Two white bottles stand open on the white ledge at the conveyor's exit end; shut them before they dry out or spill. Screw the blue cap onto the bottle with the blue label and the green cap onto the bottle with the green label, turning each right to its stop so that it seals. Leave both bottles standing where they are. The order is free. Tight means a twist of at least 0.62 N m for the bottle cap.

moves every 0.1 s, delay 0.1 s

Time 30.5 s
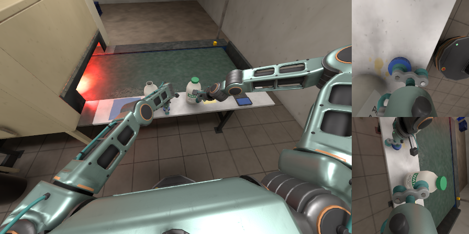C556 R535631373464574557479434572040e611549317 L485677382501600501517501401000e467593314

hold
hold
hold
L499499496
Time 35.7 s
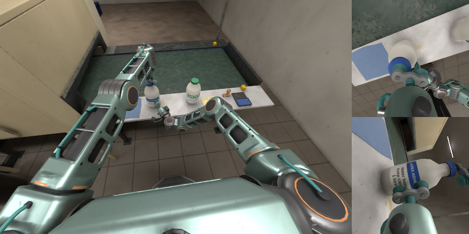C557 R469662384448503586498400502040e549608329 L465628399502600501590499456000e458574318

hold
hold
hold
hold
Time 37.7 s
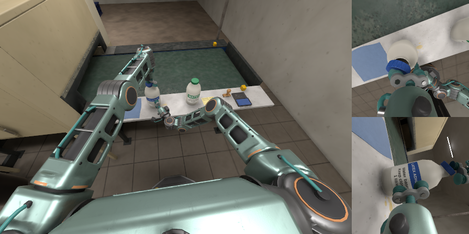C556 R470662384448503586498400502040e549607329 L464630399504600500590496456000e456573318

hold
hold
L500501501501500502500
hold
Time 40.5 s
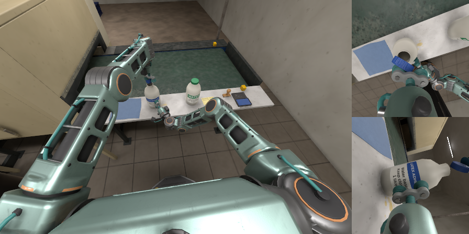C556 R469662384448503586498400502040e549608328 L463619397502600500590498457040e456561317

R506500497 L499500496505500495500e481472497
R512500493 L500498490510500489500e455453494
R516499490 L503493484515501484500e425451489
R519499488 L506491482518503481500e411468484
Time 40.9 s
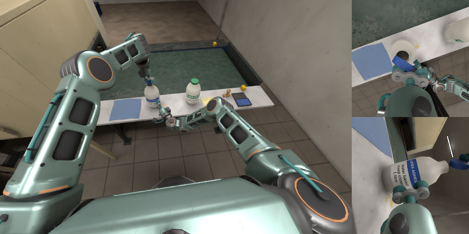C557 R472662382448503586498400502040e550607329 L463619394512599510590493456040e447551315

R522499488500500499500 L508492482520514483500e419483481
R524499489499499497500 L508498482522527488500
R526498493498498494500 L509504484522536495500
R528497497497497491500 L507509486521539501500
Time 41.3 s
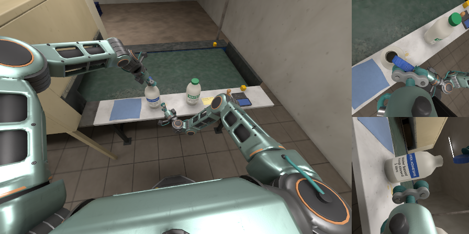C556 R483662378448506585494400503040e556604331 L466618387537588530572493431040e416542309

R526495501496495487500 L506512489520539505500
R523494504495493485500 L505512490520539507500
R521494507494492485500 L504511491521539508500
R519495507494491485500 L505511491521538509500
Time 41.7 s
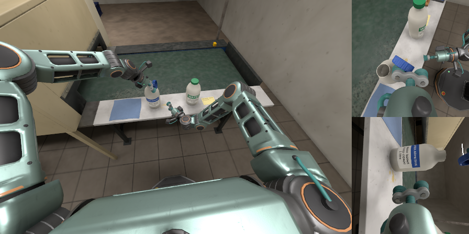C557 R493660378444521580475403508040e566591334 L468622382548582531523522405040e409542306

R518494508495490485500 L506511492522538509500
R517494508495489485500 L506511493523538509500
R516494507495489486500 L506511495523537508500
R514494506495489487500 L507511496524536508500
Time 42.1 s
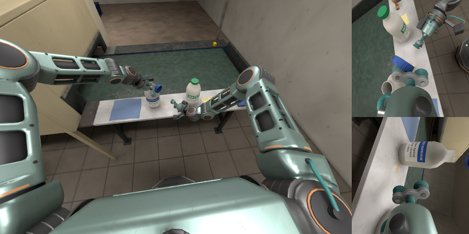C556 R500658381439539569454412509040e574575335 L471627379553579529467551420040e410541307

R513494506495488488500 L508512497525536508500
R512493506495487488500 L509512499526536507500
R511493505496486489500 L510512501526535507500
R509493504496486489500 L511512503527534507500
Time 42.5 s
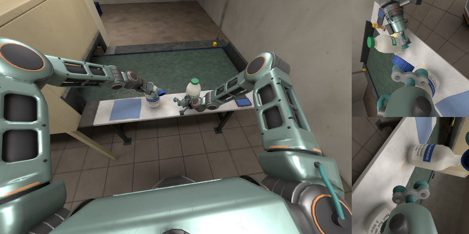C556 R506655384436554555438422505040e575562334 L474632378560575527431566470040e414543309

R507494503496485490500 L513512505528534506500
R506493503496485491500 L514512507529534505500
R505493502496484493500 L515513508530533505500
R505493502496484493500 L515513509531531505500
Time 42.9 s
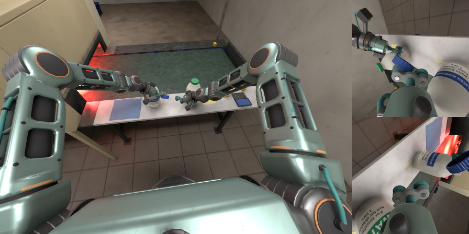C556 R509652385435566538428431494040e574555332 L480637381566570526426558534040e421548313

R505492502497484494500 L517514510532530506500
R505493501497484495500 L519515511532530506500
R505494501497485496500 L521516512528525506500
R503495501497488498500 L522515513522519505500
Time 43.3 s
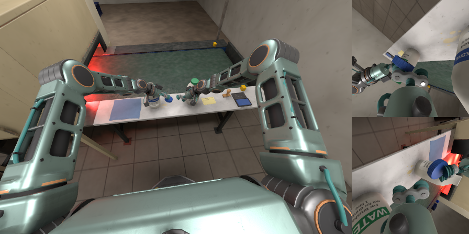C556 R511649386434573519425437480040e572552332 L488643386572565525449524582040e429558317

R502496501498492499500 L518511510514512504500
R502498500499495499500 L511506506508506502500
L505502502504502501500
hold
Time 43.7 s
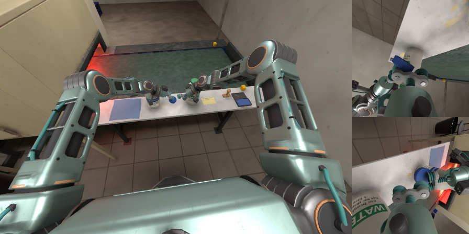C557 R512648386434574510426438473040e571553332 L494647389573564526462506592040e436566318

hold
hold
hold
hold
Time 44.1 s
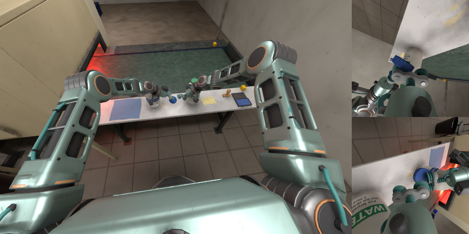C557 R512648386434574510426438473040e571553332 L494647389572564526462505592040e437566319

hold
hold
hold
L499500501
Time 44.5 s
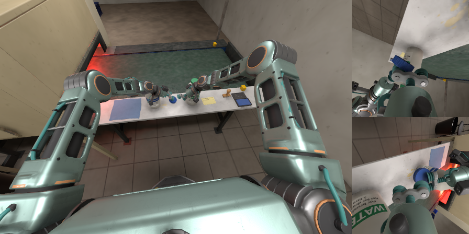C556 R512648386434574510426438474040e571553332 L494647389572564526462505592040e437566319

hold
hold
hold
R499502500501501494500
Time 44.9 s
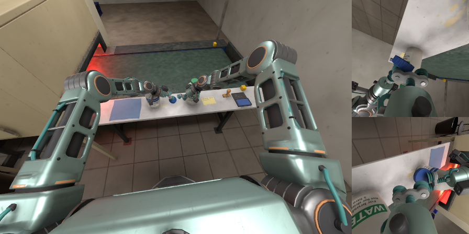C556 R512648386434574510426438474040e571553332 L494647389572564526462505592040e437567319

R498505500501502488500
R497506500502503483500
R497506501503503481500
R498506500502503482500
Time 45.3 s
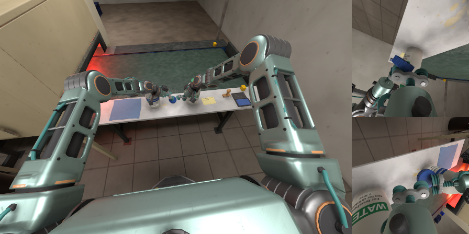C556 R512650386448585513416453475040e563549331 L494647389572564526462505592040e437567319

R498506500502503484500
R497505500501502490500
R494503499
R492501499
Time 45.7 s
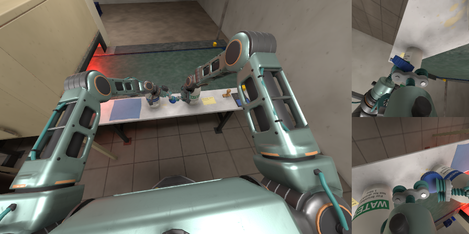C556 R510652386465592517408469477040e551545329 L494647390572564526462505592040e437567319

R492499498
R493498498
R496498499
R498499500
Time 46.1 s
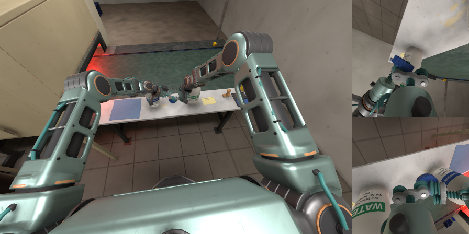C556 R507652386465592516408469477040e549545329 L494647389572564526462505592040e437567319

hold
hold
hold
hold
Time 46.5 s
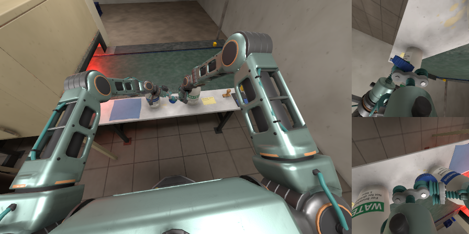C557 R507652386465592516408469477040e548545329 L494647389572564526462505592040e437567319

hold
hold
hold
R499500500
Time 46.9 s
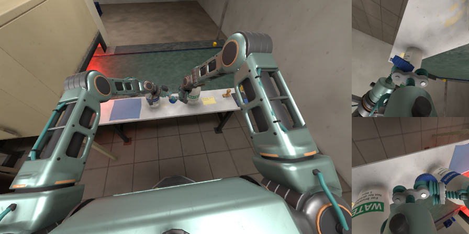C556 R507652386465592516408469477040e548545329 L494647389572564526462505592040e437567319

R498500501
hold
R499500500
R500500500500500500460
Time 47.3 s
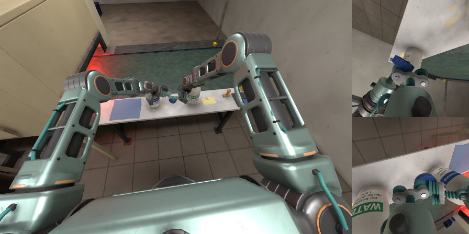C556 R506652386465592516408469477040e548546329 L494647389572564526462505592040e437567319

R500501500
hold
hold
hold
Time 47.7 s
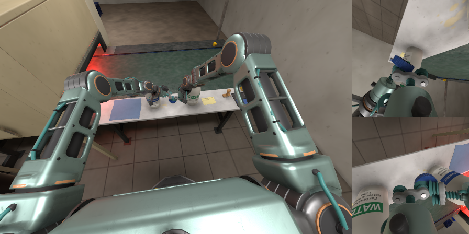C556 R506652386465592516408469477000e548546329 L494647389572564526462505592040e437567319

hold
hold
hold
hold
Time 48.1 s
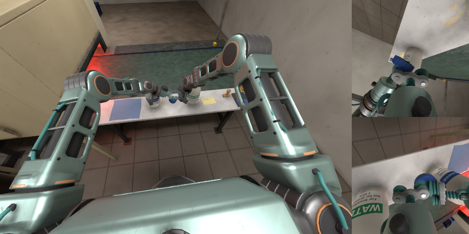C556 R506652386463592516408467477000e549547330 L494647389572564526462505592040e437567319

hold
hold
hold
L500500500499501501500
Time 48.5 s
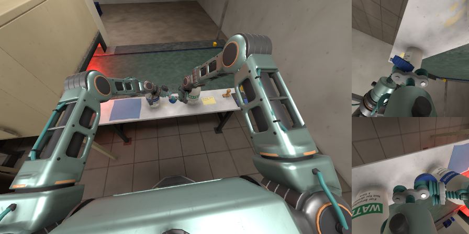C556 R506652386463592516408467477000e549547330 L494647389572564526462505592040e437567319

L500500499497502503500
R502500500 L499501499496503505500
L499501499495503506500
R503499500 L499501499495503506500
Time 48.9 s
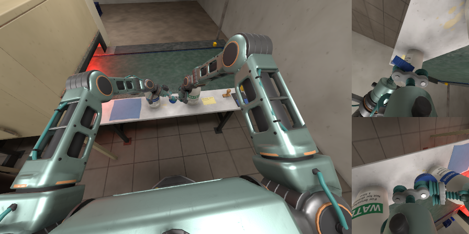C556 R507652386463592516408467477000e549547330 L494647389570568521465507593040e438566319

R503499500 L499501499495504506500
L499501499496503506500
R502500501 L498501499496503505500
R503499501 L497501499496503505500
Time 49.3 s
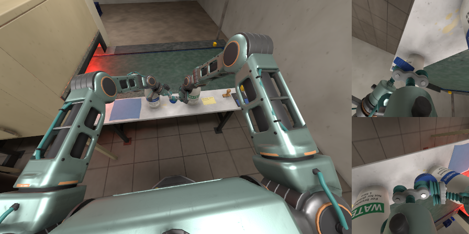C556 R507652386463592516408467477000e550546330 L494648389564575513468511594040e441567319

L497501500497502504500
L497501500498501503500
hold
hold
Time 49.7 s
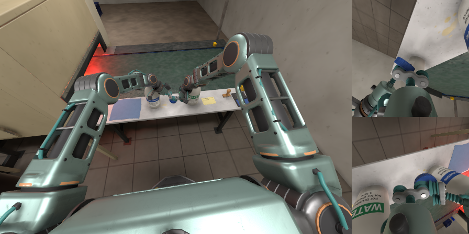C556 R507652386463592516408467477000e550546330 L494648389561579508469514594040e443568319

hold
hold
hold
hold
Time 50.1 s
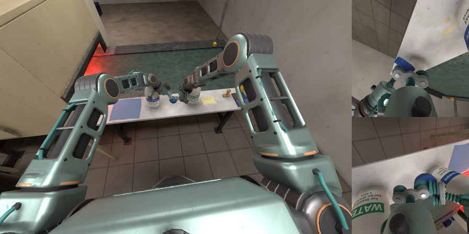C556 R507652386463592516408467477000e550546330 L494648389561579508469514594040e443568319

R504499501501501496500 L497501500500501501500
R505499501502501495500
R506500501502501493500 L497501499499502502500
R506500501501502492500 L496501499499502503500
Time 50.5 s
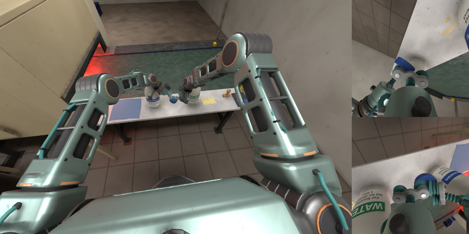C556 R508652386466592517407470477000e549546329 L494648389561579508470514594040e443569319

R507500501501502491500 L495500499499502503500
R508501502501502490500 L495500499499502503500
R509502502501502490500 L495500500499502503500
R509502502500503491500 L494500500499501502500
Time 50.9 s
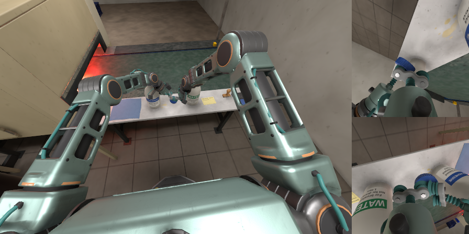C556 R508652386474595520405478478000e544544328 L495648388558581505471515594040e444570319

R509501502500502492500 L494500500499501502500
R509501503501502493500 L494499500499502503500
R509501502
R509501502500501495500
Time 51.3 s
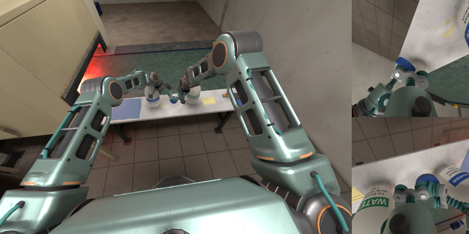C556 R509653386480596521403484480000e541544327 L495648388557582503472517594040e445571319

hold
hold
hold
hold
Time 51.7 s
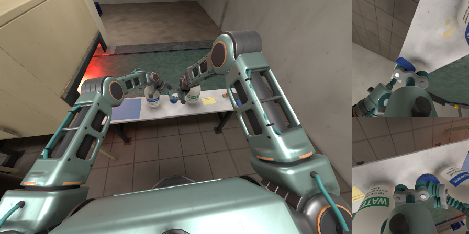C556 R509653386480596521403484480000e540544327 L495648388557582502472517594040e445571319

hold
R508501502500501497500
R508502502500501498500
R508503502499500500500
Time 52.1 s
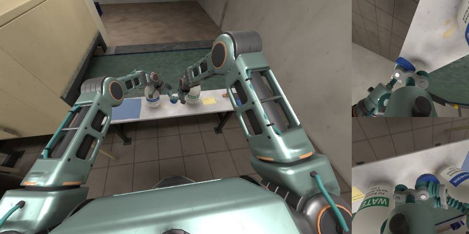C556 R509653386480596521403484480000e540544327 L495648388557582502472517594040e445571319

R507503503499500501500
R507503503499500501500
R507503503499500501500
R507503502499500502500
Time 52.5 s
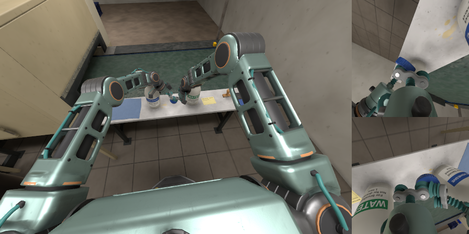C556 R508653387474595519405478478000e543545328 L495648389557582503471517594040e445571319

R507503503499500502500 L493499499
R507503503499500501500
R507503503500500501500
R506503503500500502500
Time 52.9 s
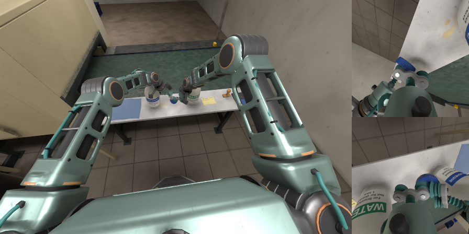C556 R508654387468593517407472477000e547547329 L495648389557582503471517594040e445571319

R506504503499500502500
R506504503499500502500
R507503503499500501500
R507503503499500500500
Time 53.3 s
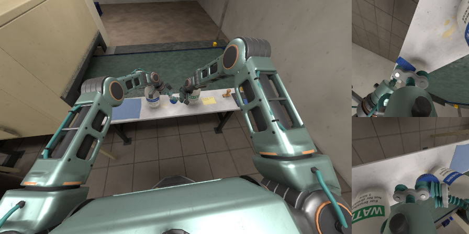C556 R508655387461591516409465476000e551549331 L495649389557582503471516594040e445571319

R507503502500500500500
R507502502
hold
hold
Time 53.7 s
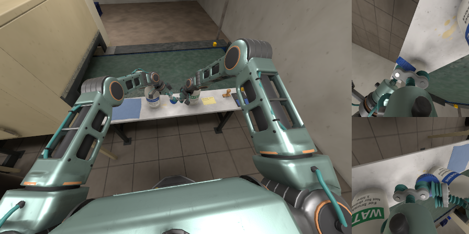C556 R508656387458590515411462475000e553551331 L495649388556582503471516594040e445571319

hold
hold
R507502503 L492498499498500500500
R506503503 L492499500496498499500
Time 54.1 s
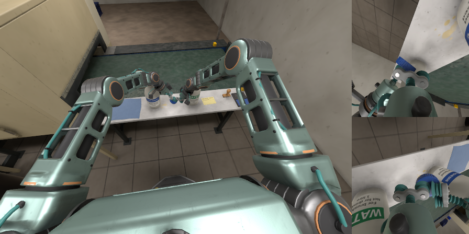C556 R508656387458590515411462475000e553550331 L495649389556582503471516594040e445571319

R506504503 L492499500494498499500
L492498499494498499500
L494498499495498499500
L494498499495498499500
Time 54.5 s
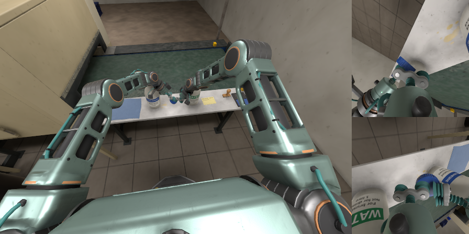C557 R508656387458590514411462474000e553551331 L494649388558581500467524591040e444574319

L494498499496499499500
L494498500497499499500
hold
L495498500
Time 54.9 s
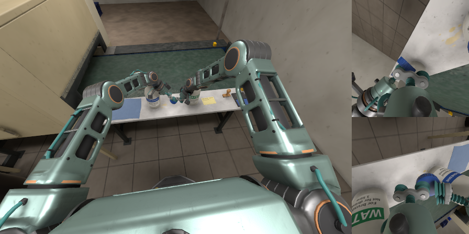C556 R508656387458590514411462475000e553551332 L494649388559580497466528590040e443577319

R505502501 L495498500499500500500
hold
hold
hold
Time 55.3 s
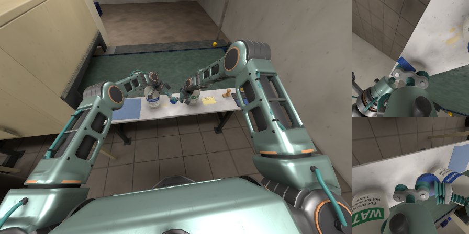C556 R508656387458590514411462475000e553551332 L494649388559580497466529589040e443577319

L495497500501501500500
L496497500503502501500
R504502501501501498500 L496496500505503501500
R503502501502501499500 L495496499505503500500
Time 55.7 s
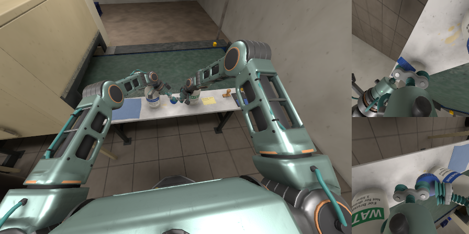C556 R508656387458590514411462475000e553551332 L494649388559581498467526591040e443576319

R502501501503501500500 L495496499504502498500
R502501501503500501500 L494496499504501496500
R500501501504500503500 L493495498505501495500
R499501501505500505500 L493494498506502494500
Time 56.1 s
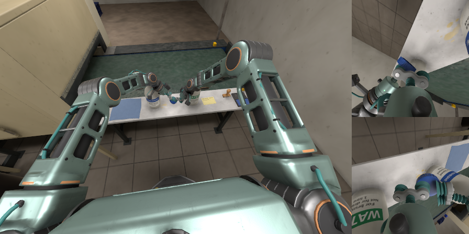C556 R507656387454587517413459473000e554552332 L493648388562579503470520593040e442573319

R498501502506499506500 L493494497508503493500
R497501502507498507500 L492494497508503493500
R497500502507498507500 L492494497508503493500
R498500502506499507500 L492493498508503493500
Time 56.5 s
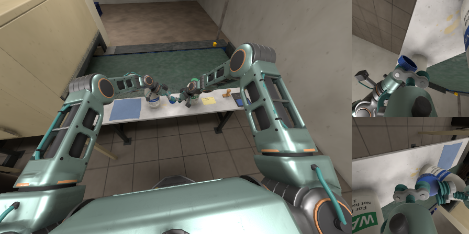C556 R505656388443579522420451466000e558554333 L492647387569572509475513596040e438570319

R498500502505499505500 L493494498507503494500
R500500502504499504500 L494495498505503495500
R500501501504499502500 L494496498504502497500
L495497499502501498500
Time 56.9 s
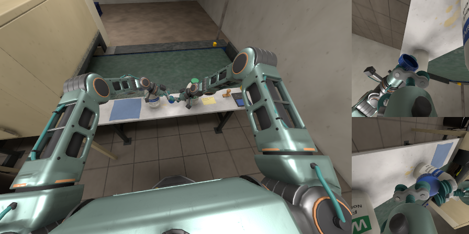C556 R503656388434572524426445461000e562558334 L491645386575565512479505598040e434569319

R503501501501501499500
hold
hold
hold
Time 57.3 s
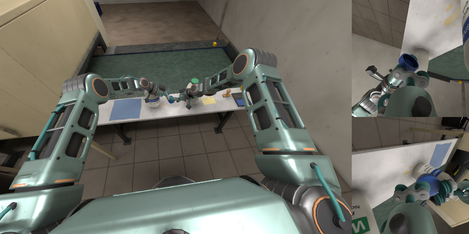C556 R502656388433570524427445460000e563558334 L491645386576564513480504598040e434569319

hold
R502501501502501500500 L496498499502501498500
R501501502503500501500 L495497499503503496500
R500501502504499503500 L495496498505504495500
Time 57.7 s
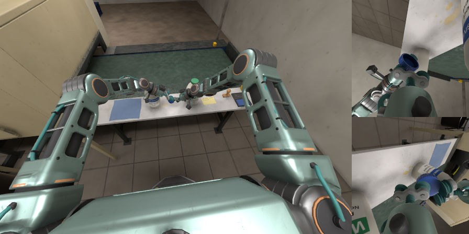C556 R502656388432569525428444459000e563559334 L491645386577562513481503598040e433569319

R499501503505498505500 L495495498506505493500
R498501503506498506500 L495495497508505491500
R498501503507497506500 L495495497509505490500
R497500503507497506500 L495495498510504490500
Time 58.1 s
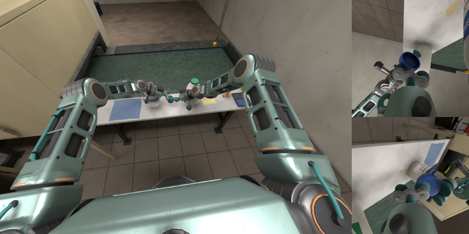C556 R500655389425560526436441452000e565563335 L490644385584553513488495599040e430574318

R497500503507497506500 L496495498511502490500
R497500503506497505500 L496495498510501491500
R497499502505498504500 L496495499509500493500
R498500502504499503500 L497496500506499495500
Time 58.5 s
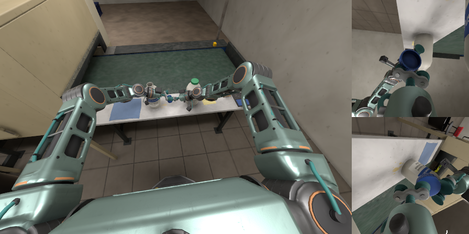C556 R498655390417551525445439443000e568570335 L489642385590539517489482598040e426579318

R499500501 L497497499504499496500
R501501500502501500500 L498498499502500498500
hold
R501501500501501498500 L498499500
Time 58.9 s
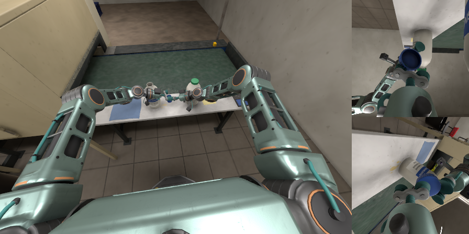C556 R498655390415546525449438440000e569573335 L489642385592535520488478597040e425580318

hold
hold
hold
L498498501501499500500
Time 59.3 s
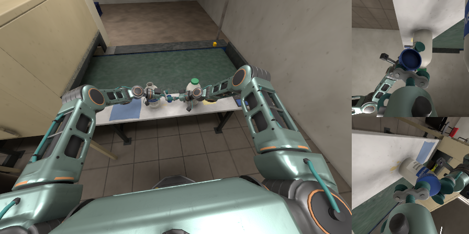C556 R498655390415547525449438440000e569573335 L489642385592535520488478597040e425580318

R502500500 L498499501
R503500499 L497499501501498499500
R503500499 L497499500501497499500
R503500500 L497499501501497499500
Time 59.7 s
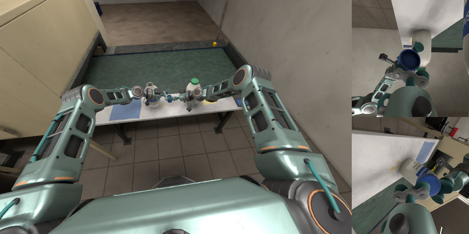C556 R498654390415547525448438440000e569573335 L489642385591534522486477596040e425580318

R503500500 L497499501
R504500500 L496500501501498500500
R504500499 L496499501501498500500
R504499499 L496499501
